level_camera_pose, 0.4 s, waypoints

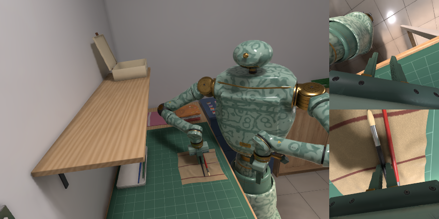R 105 803 912, 10 100 0, 100 -10 1, 10. L 341 734 679, 0 100 1, -63 1 -78, 30. Base. Camera 1606, -6 43 90, 99 13 0
R526701478510600500600490501010 L585684420500600501437501422030 B500500500

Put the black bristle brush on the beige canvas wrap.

R526702478510600500600490501025
